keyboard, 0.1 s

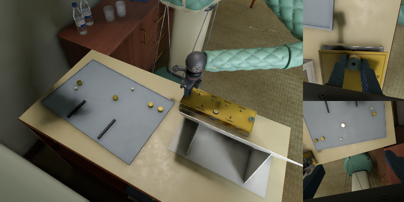R -221 295 664, 0 100 0, -85 0 53, 110. L 189 773 596, 0 100 0, 63 0 78, 26. Camera 1660, 1 82 58, 100 -1 0

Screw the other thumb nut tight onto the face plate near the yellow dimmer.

L> e12 x25
